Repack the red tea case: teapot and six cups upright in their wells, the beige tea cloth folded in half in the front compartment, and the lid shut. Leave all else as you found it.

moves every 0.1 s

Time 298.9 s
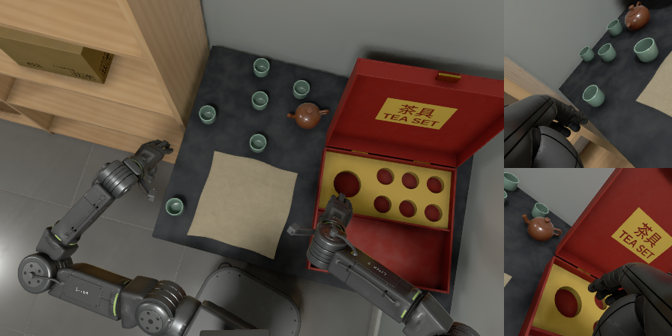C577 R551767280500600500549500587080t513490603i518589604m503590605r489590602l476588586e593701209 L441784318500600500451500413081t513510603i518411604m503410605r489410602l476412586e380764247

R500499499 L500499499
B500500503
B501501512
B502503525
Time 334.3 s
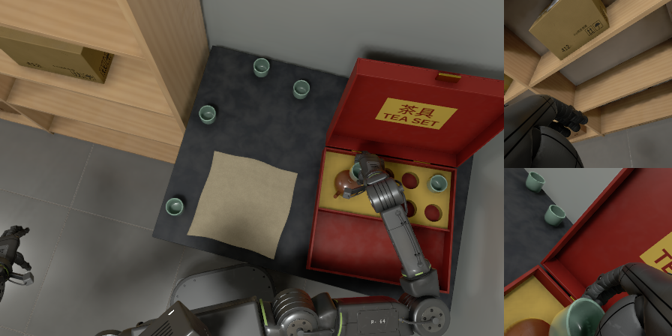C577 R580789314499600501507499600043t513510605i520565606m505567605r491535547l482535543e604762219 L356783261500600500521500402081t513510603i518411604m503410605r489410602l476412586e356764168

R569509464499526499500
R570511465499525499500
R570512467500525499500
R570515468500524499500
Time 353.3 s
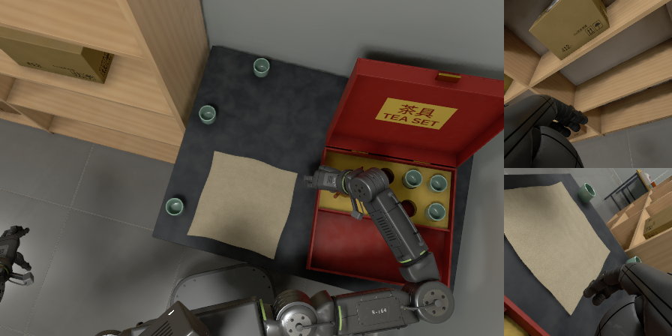C577 R551794305508598515402505519066t512500604i520578606m505579605r492534555l482533550e604755229 L356783261500600500521500402081t513510603i518411604m503410605r489410602l476412586e356763168

R424505489496483501500
R424506489496483502500
R424506489496482502500
R424507489496482502500e477484560
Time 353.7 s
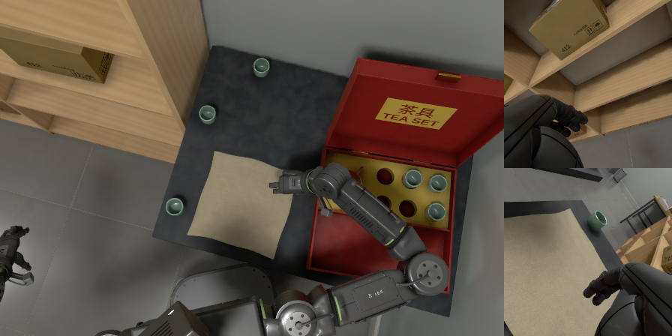C577 R528796302505599512400505501066t512500604i520578606m505579605r492534555l482533550e601750244 L356783261500600500521500402081t513510603i518411604m503410605r489410602l476412586e356763168

R424507490496483501500e470482564
R424507489496484501500e464481565
R424507489496484501500e457483565
R425507489496484501500e451486563
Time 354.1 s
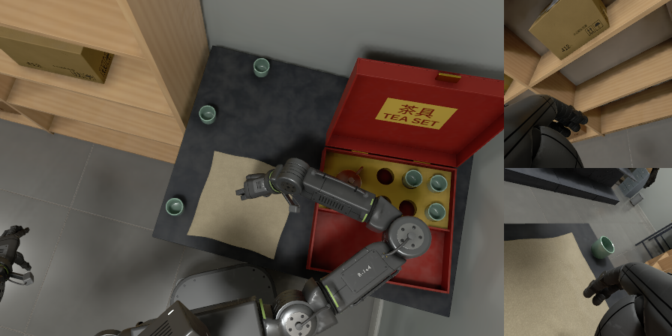C577 R505798299503600509401504484066t512500604i520578606m505579605r492534555l482533550e592745264 L356784261500600500521500402081t513510603i518411604m503410605r489410602l476412586e356763168

R424507489496484501500e445490561
R424507489496485502500e439493557
R424507489496485502500e435495552
R424507489496486502500e430499547
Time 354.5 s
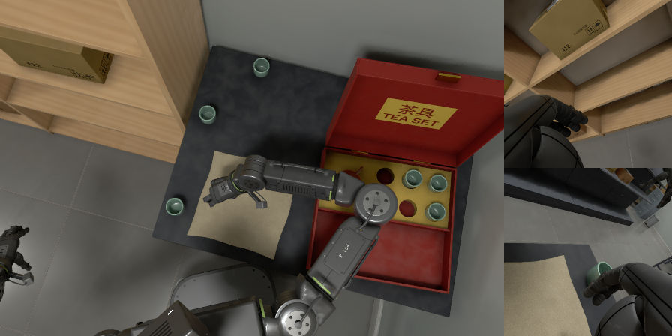C577 R482800297501600505405503468066t512500604i520578606m505579605r492534555l482533550e575742282 L356784261500600500521500402081t513510603i518411604m503410605r489410602l476412586e356763167

R424507490497487501500e428502541
R425507490497487501500e425505535
R426507490497488501500e426506528
R433506490498490501500
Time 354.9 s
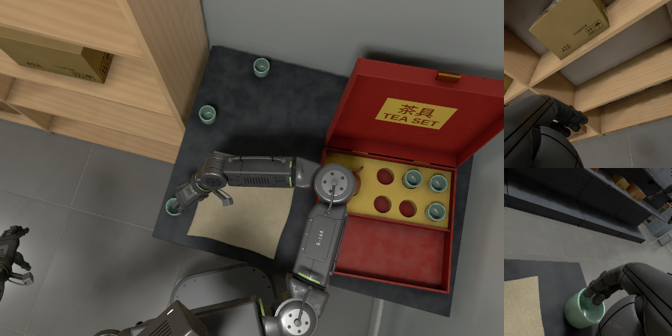C577 R459802294501600501411501455066t512500604i520578606m505579605r492534555l482533550e553743294 L356784261500600500521500402081t513510603i518411604m503410605r489410602l476412586e356763167

R444505492498492501500
R461503494
R478502496
hold
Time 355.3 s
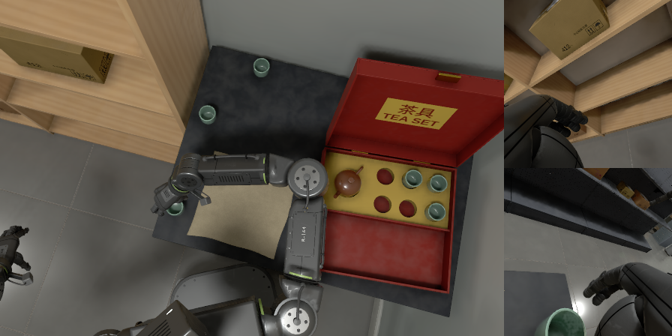C577 R447803293501600500413501450066t512500604i520578606m505579605r492534555l482533550e538745297 L356784261500600500521500402081t513510603i518411604m503410605r489410602l476412586e356764167

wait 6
R502500500
hold
hold
hold
hold
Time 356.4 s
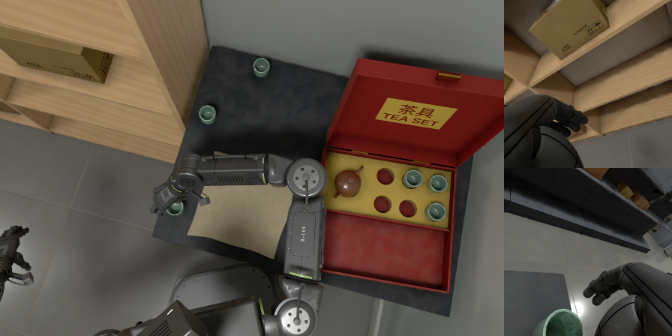C577 R447804293500600500413500450066t512500604i520578606m505579605r492534555l482533550e537745298 L356784261500600500521500402081t513510603i518411604m503410605r489410602l476412586e356764167

R502509498
R503519497500500501500
R503527497
R503528498
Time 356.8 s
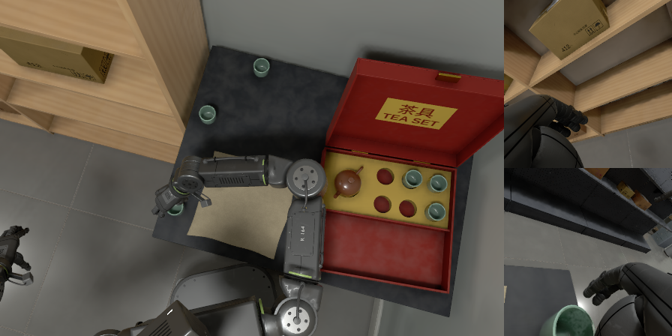C577 R447809292500600500413500450066t512500604i520578606m505579605r492534555l482533550e538748298 L356784261500600500521500402081t513510603i518411604m503410605r489410602l476412586e356764167

R502521498
hold
hold
R501501499
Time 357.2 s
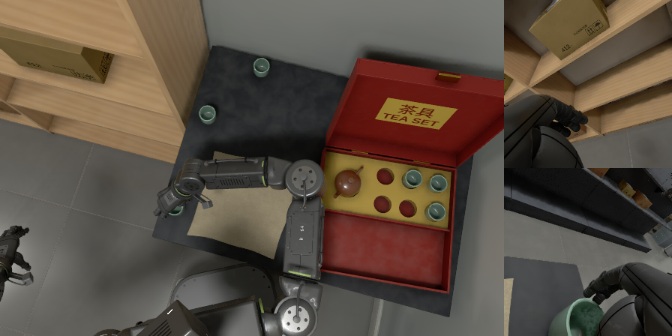C577 R447813292499600500413499450066t512500604i520578606m505579605r492534555l482533550e538751298 L356784261500600500521500402081t513510603i518411604m503410605r489410602l476412586e356764167

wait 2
Rt501505500i500496500m500495500
hold
Rt500505500i500496500m500495500
Rt500505500i500496500m500495500
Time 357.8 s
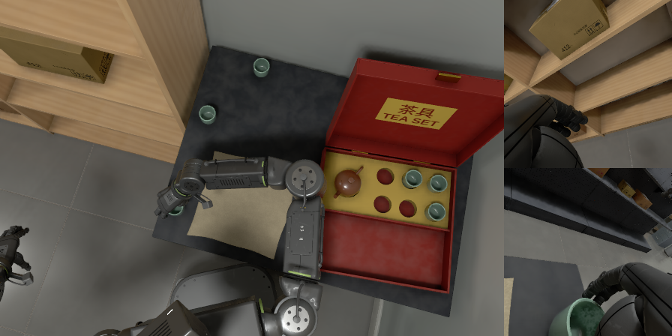C577 R447813292499600500413499450057t513505604i520574606m505574605r492534555l482533550e538751298 L356784261500600500521500402081t513510603i518411604m503410605r489410602l476412586e356764167

Rt500505500i500496500m500495500
Rt500505500i500496500m500495500
Rt500505500i500496500m500495500
Rt500499500i500495500m500495500
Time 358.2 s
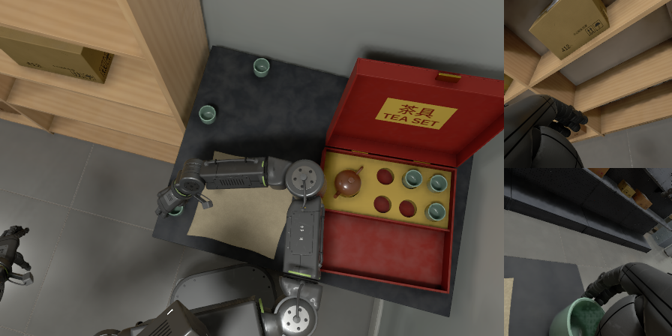C577 R447813292499600500413499450048t513509604i520569606m505569606r492534555l482533550e538751298 L356784261500600500521500402081t513510603i518411604m503410605r489410602l476412586e356764167

Rt500499500i500495500m501500500
Ri500495500m500501500
Ri500495500
Rt500504500i500499500m500497499
Rt501512499i500496499m500493498r500500498l500500499
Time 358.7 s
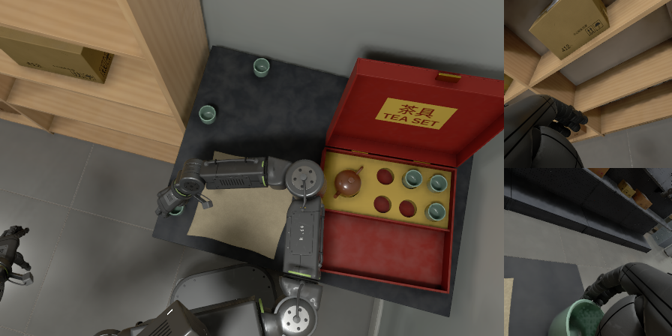C577 R447813292499600500413499450048t513506604i520565606m505569605r492534555l482533550e538751298 L356784261500600500521500402081t513510603i518411604m503410605r489410602l476412586e356764167

Rt501519498i499493499m500490498l501500498
R502495500t501520498i499491499r500500497
R503487500t501520497i499490498m500490498l501500498e500491500
R510478501500501500500r500500498l500500498e510484498 Le500500501
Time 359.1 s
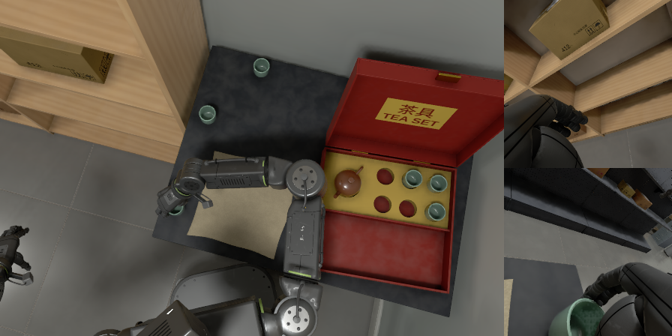C577 R447812292499600500413499450044t513509604i520565605m505567605r492534552l483533547e538750298 L356784261500600500521500402081t513510603i518411604m503410605r489410602l476412586e356764167

R523471501500503500500r500500498l500500498
R539468501500506500500r500500498l500500498
R554467500500508500500
R565469498500510500500r500500498l500501498e568481476
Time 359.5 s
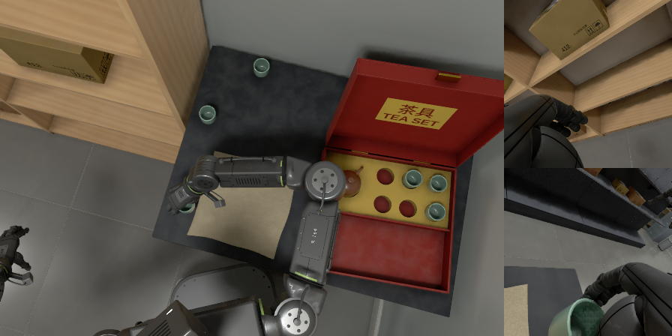C577 R459802293499600500410499456044t513509604i520565605m505567605r492533550l482533545e548744295 L356784261500600500521500402081t513510603i518411604m503410605r489410602l476412586e356764167

R571473495500511500500e572485469
R574478493500512499500e573490462
R575482492500513499500r499501499l500501499e572497455
R576487492499514499500e572502447
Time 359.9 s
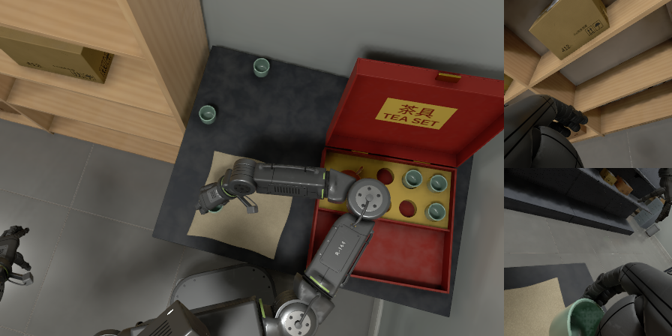C577 R478796291499600501406500466044t513509604i520565605m505567605r492534549l482534544e570740285 L356784261500600500521500402081t513510603i518411604m503410605r489410602l476412586e356764168

R577490493499515500500
R577492494499515500500r500501499l500501499
R578494494499516499500
R578496495499516499500
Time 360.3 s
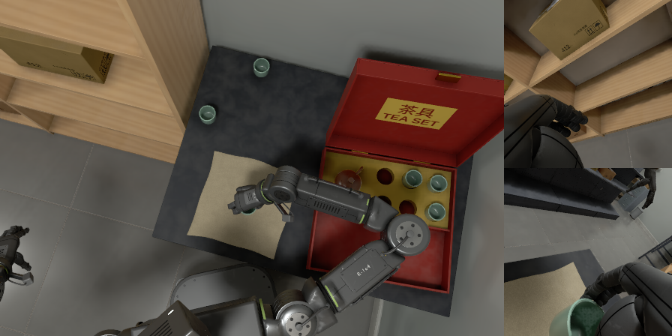C577 R504793289499600500401499484044t513509604i520565605m505567605r492535548l482535543e591744265 L356784261500600500521500402081t513510603i518411604m503410605r489410602l476412586e356764168

R578498495500517499500
R578500496500518499500
R578501496500519499500
R578502497499519499500e516526425
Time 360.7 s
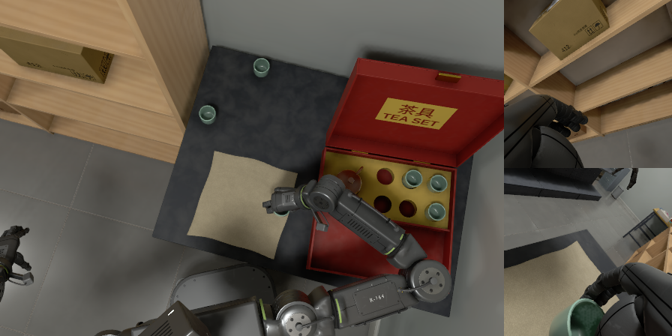C577 R527793288499600501400499502044t513509604i520565605m505567605r492535547l482535543e602751241 L356783261500600500521500402081t513510603i518411604m503410605r489410602l476412586e356764168

R578503498499519499500e509526431
R578504498499520499500e504520436
R577506499499520499500e501508443
R578507499499520499500e499495450
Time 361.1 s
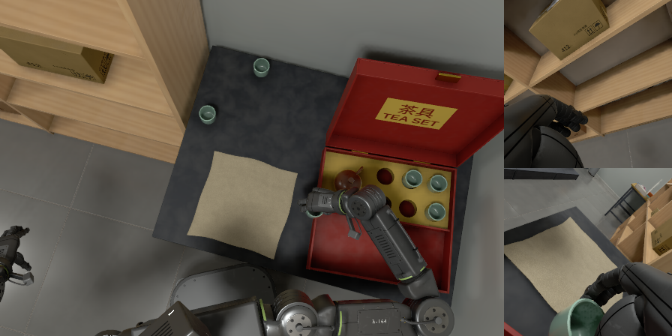C577 R551794288499600500403499523044t513509604i520565605m505567605r492535547l482535543e604758220 L356783261500600500521500402081t513510603i518411604m503410605r489410602l476412586e356764168

R578507500500520499500e498482457
R579507501500520498500e497481465
R579507501500520498500e497484472
R579507502500520498500e497492480
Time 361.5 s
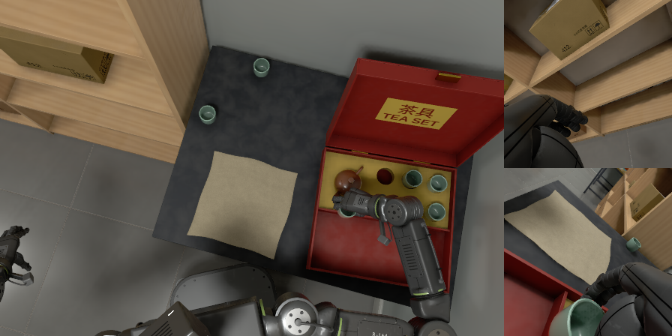C577 R574796288499600500410499543044t513509604i520565605m505567605r492535547l482535543e604753208 L356783261500600500521500402081t513510603i518411604m503410605r489410602l476412586e356763168

R578509502500520499500e498491486
R578509503500520499500e500490494
R578510503500519499500
R578511504500518499500
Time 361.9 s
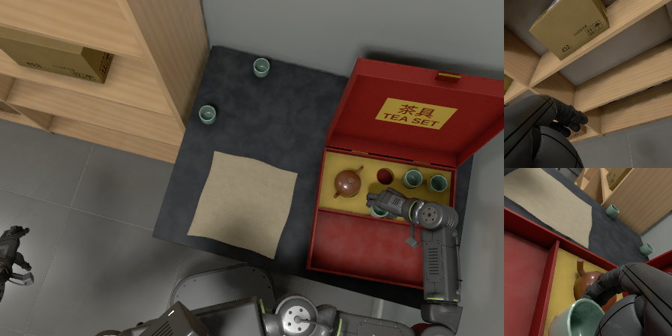C577 R597799289499600500420499560044t513509604i520565605m505567605r492535547l482535543e603751205 L356783261500600500521500402081t513510603i518411604m503410605r489410602l476412586e356764168

R576512504500517499500
R568512504500515499500
R556511504500511498500
R539508503500508498500
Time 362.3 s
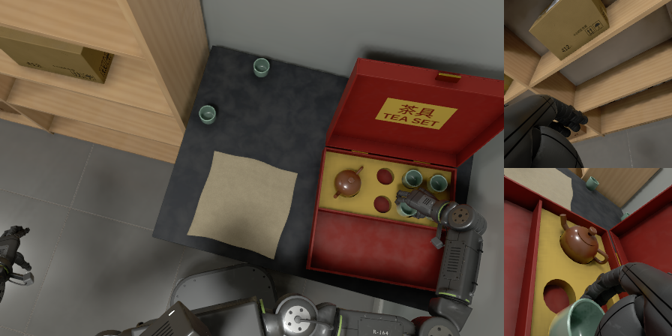C577 R617803290499600500430499571044t513509604i520565605m505567605r492535547l482535543e604751209 L356783261500600500521500402081t513510603i518411604m503410605r489410602l476412586e356764168

R523505502
hold
R504500500
hold
hold
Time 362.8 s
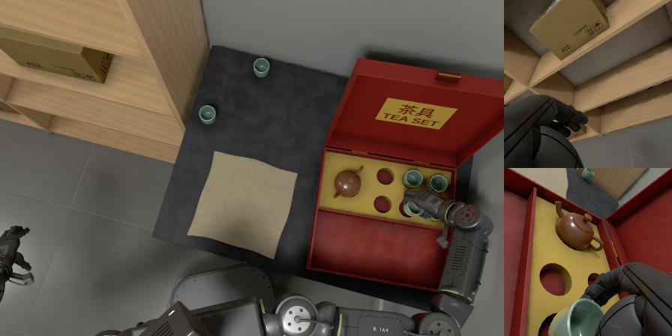C577 R621804290500600500432500573044t513509604i520565605m505567605r492535547l482535543e604751211 L356783261500600500521500402081t513510603i518411604m503410605r489410602l476412586e356764168

hold
hold
hold
R499499500
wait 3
R498505499
R498510500
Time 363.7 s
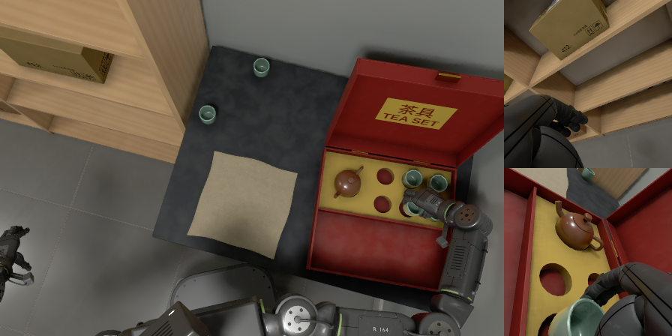C577 R621804291501600500432500573044t513509604i520565605m505567605r492535547l482535543e604751211 L356783261500600500521500402081t513510603i518411604m503410605r489410602l476412586e356764168

R498516500
R498518500
R499518500
R499516500
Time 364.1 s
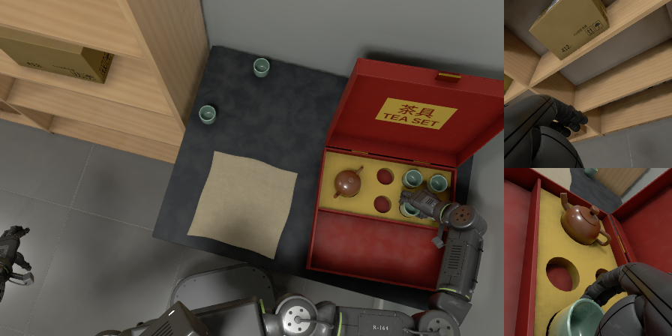C577 R621810291500600500432500573044t513509604i520565605m505567605r492535547l482535543e604752212 L356783261500600500521500402081t513510603i518411604m503410605r489410602l476412586e356764168

R500512499
hold
hold
hold
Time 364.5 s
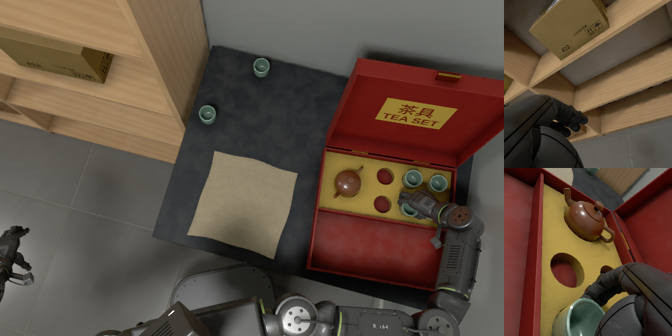C577 R621812291501600500432500573045t513508604i520565605m505567605r492535547l482535543e604753212 L356783261500600500521500402081t513510603i518411604m503410605r489410602l476412586e356764168

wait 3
Rt500510499i499495499m500495499
Rt500499500i500499500m500499500
Ri500501500m500501500
Rt500499500i500502500m500502500
Rt500499500i500502500m500503500
Rt500498500i500503500m500503500
Rt500493500i500510500m500508500r500499503l500499503
Ri500511500m500509500
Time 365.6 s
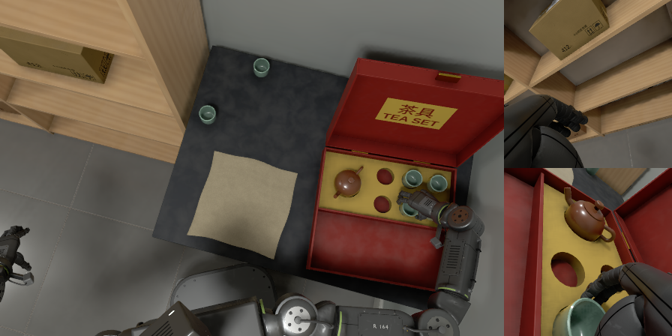C577 R621812291501600500432500573054t513505604i520570605m505572605r492535548l482535543e604753212 L356783261500600500521500402081t513510603i518411604m503410605r489410602l476412586e356764168

Rr500498504l501498505
Rm500503500r500500505l500499503
Rr500500504l500500502
Rl500500501
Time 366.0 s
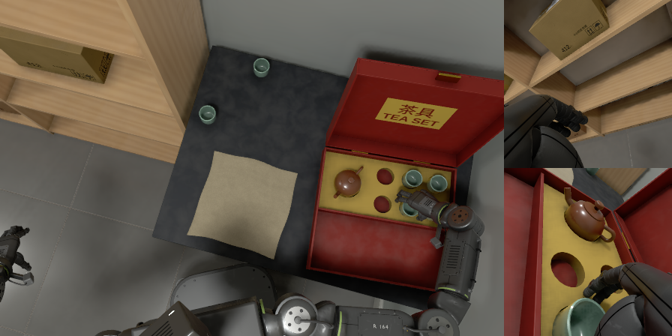C577 R621812291501600500432500573066t513500604i520578605m506578605r492534554l482534548e604753212 L356783261500600500521500402081t513510603i518411604m503410605r489410602l476412586e356764168

R500494500r500500502l500500501
R500484500
R494474502l500500501
R485467506500501500500
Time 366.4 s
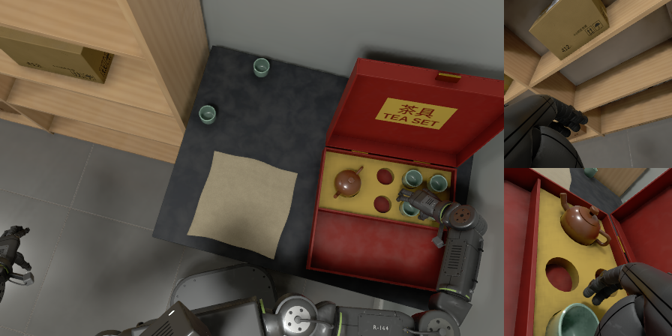C577 R620808291501600500432500573066t513500604i520578605m506578605r492534556l482533549e604752212 L356783261500600500521500402081t513510603i518411604m503410605r489410602l476412586e356764168

R470466513500502500500
R454469520500503500500l501499501
R441474527500504500500
R433480531500504501500
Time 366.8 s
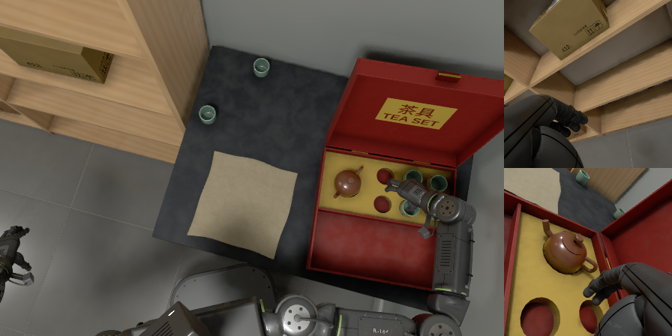C577 R607798297501600500434501576066t513500604i520578605m506578605r492534556l482533550e604750211 L356783261500600500521500402081t513510603i518411604m503410605r489410602l476412586e356764168

R430486533500505501500
R428491533500505501500e502498522
R427494533501505501500
R427496534501506501500
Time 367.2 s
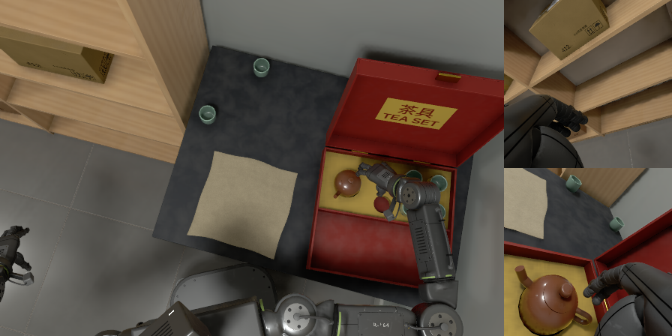C577 R585796308501600499439501579066t513500604i520578605m506579605r492534556l482532550e605748217 L356783261500600500521500402081t513510603i518411604m503410605r489410602l476412586e356764168

R427498534501506501500
R427499534501506501500
R427501534501507501500
R427502534501507501500
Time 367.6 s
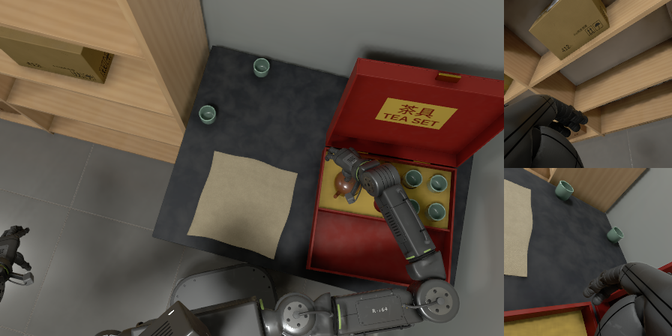C577 R563796319501600500444501583066t513500604i520578605m506579605r492534556l482532550e604748230 L356783261500600500521500402081t513510603i518411604m503410605r489410602l476412586e356764168

R427502534501508501500
R427502534501508501500
R428503534501508500500
R428504533500508500500
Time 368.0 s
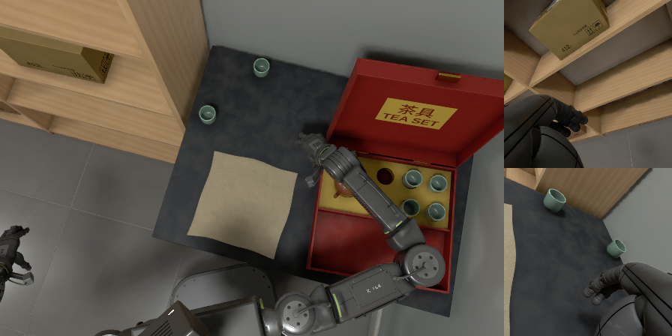C577 R544796328500600500450501587066t513500604i520578605m506579605r492534556l482532550e600751248 L356783261500600500521500402081t513510603i518411604m503410605r489410602l476412586e356764168

R428504534500508500500e465509566
R428504534501509501500
R428504534501509500500
R429505534501509500500
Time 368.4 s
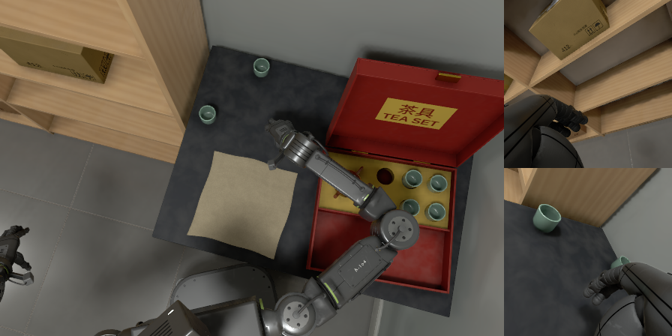C577 R522798339500600499458501591066t513500604i520578605m506579605r492534556l482532550e589754268 L356784261500600500521500402081t513510603i518411604m503410605r489410602l476412586e356764168

R429506534501509500500
R429506534501508500500
R429507534501508500500e434504546
R429507534501508500500
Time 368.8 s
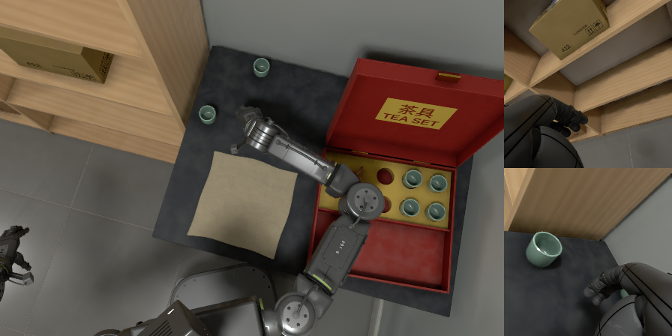C577 R497800351500600499466501594066t513500604i520578605m506579605r492534556l482532550e571757285 L356784261500600500521500402081t513510603i518411604m503410605r489410602l476412586e356764168

R429507534501508500500
R430507533501508500500
R437507530501506500500
R449506525501505500500
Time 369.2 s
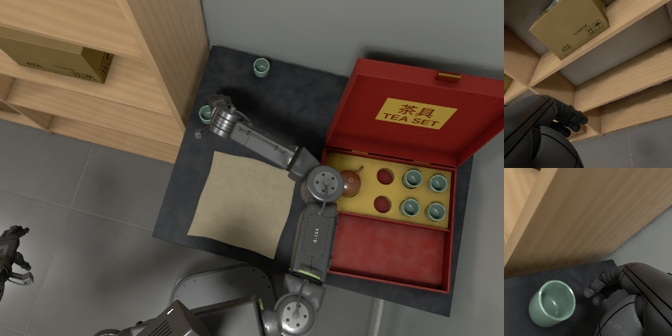C577 R476802362500600499474501596066t513500604i520578605m506579605r492534556l482532550e548758295 L356784261500600500521500402081t513510603i518411604m503410605r489410602l476412586e356764168

R465505517
R481503510
hold
hold
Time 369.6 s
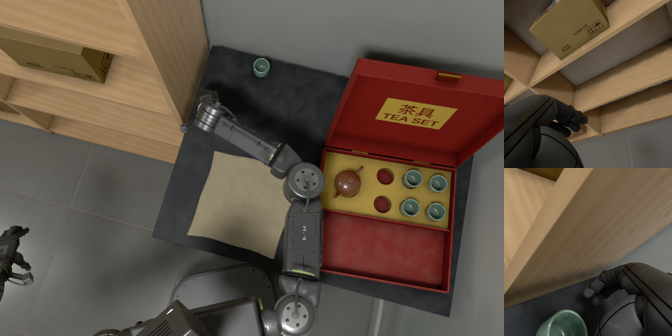C577 R469803365500600500475500597066t513500604i520578605m506579605r492534556l482532550e537759297 L356784261500600500521500402081t513510603i518411604m503410605r489410602l476412586e356764168

hold
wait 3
R503499499
hold
hold
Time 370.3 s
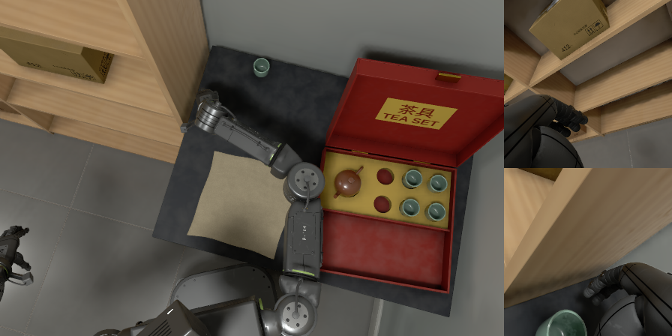C577 R469804365500600500476500597066t513500604i520578605m506579605r492534556l482532550e537759297 L356784261500600500521500402081t513510603i518411604m503410605r489410602l476412586e356764168

hold
hold
R502510499
R502520499
R502528499
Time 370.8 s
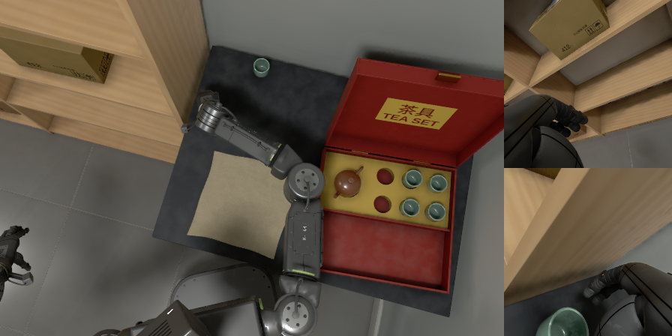C577 R470806365500600500476500597066t513500604i520578605m506579605r492534556l482532550e537760297 L356784261500600500521500402081t513510603i518411604m503410605r489410602l476412586e356764168

R501528499
R501521499e497508499
hold
hold
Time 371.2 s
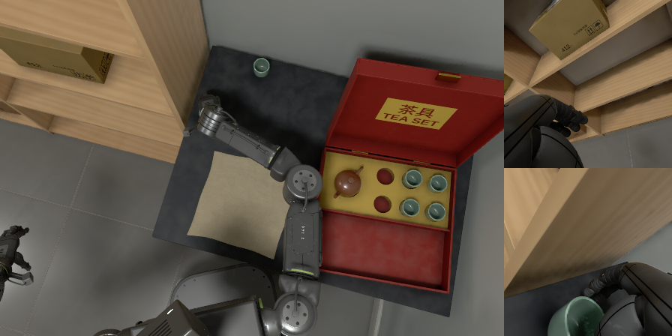C577 R470813365500600500476500597066t513500604i520578605m506579605r492534556l482532550e536763297 L356784261500600500521500402081t513510603i518411604m503410605r489410602l476412586e356764168

R501501499
hold
hold
Rt500506500i500494500m500495500
hold
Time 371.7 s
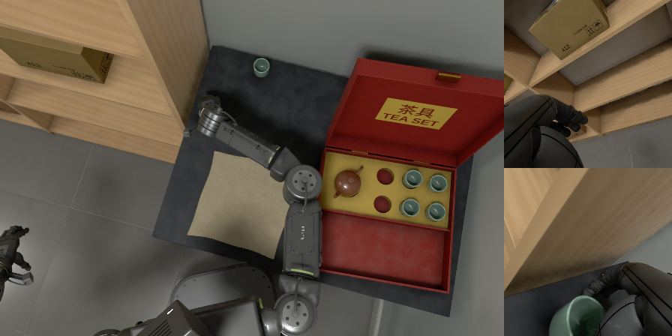C577 R470814365500600500476500597064t513501604i520577605m506578605r492534556l482532550e536763297 L356784261500600500521500402081t513510603i518411604m503410605r489410602l476412586e356764167

Rt500506500i500494500m500495500
Rt500505500i500494500m500495500
Rt500505500i500494500m500495500
Rt499505500i500495500m500495500
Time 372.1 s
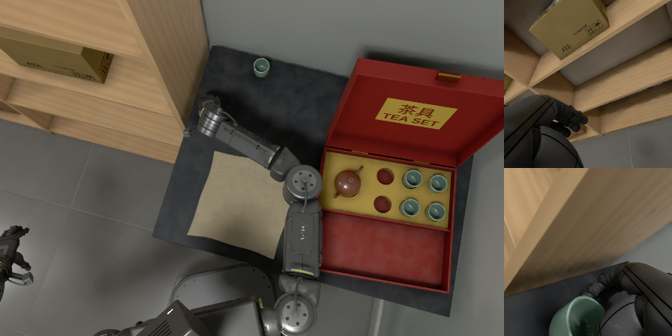C577 R470814365500600500476500597049t513508604i520569605m505571605r492534556l482532550e536763297 L356784261500600500521500402081t513510603i518411604m503410605r489410602l476412586e356764167

Rt499505500i500495500m500495500
Rt499500500i499500500m500495500
Rt501505500i499498500m500499500
Rt501513499i499495500m500496499r500500498l500500498
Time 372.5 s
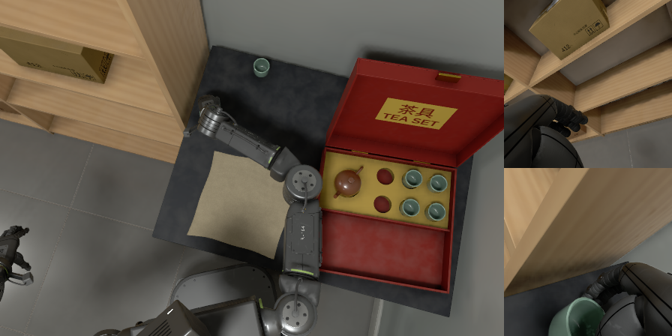C577 R470814365500600500476500597046t513509604i520567605m505568605r492534556l482532550e536763297 L356784261500600500521500402081t513510603i518411604m503410605r489410602l476412586e356764167

Rt502520497i499491499m500493498
Rm500492498r500500497l501500498
R501495499t501519497i499489499m500490498l501500498
R502486499r500500498
R508474496500499500500r500500498l500500498
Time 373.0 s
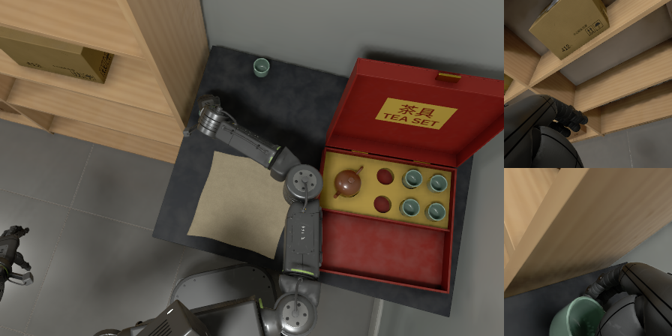C577 R470812365500600500475500597044t513511604i520567606m506568605r492533552l483533547e536763297 L356784261500600500521500402081t513510603i518411604m503410605r489410602l476412586e356764167

R517462491500496500500r500500498l500500498
R530455485500494500500
R541453479500492500500i499490498r500500498l500501498
R550455474499490500500e557479486
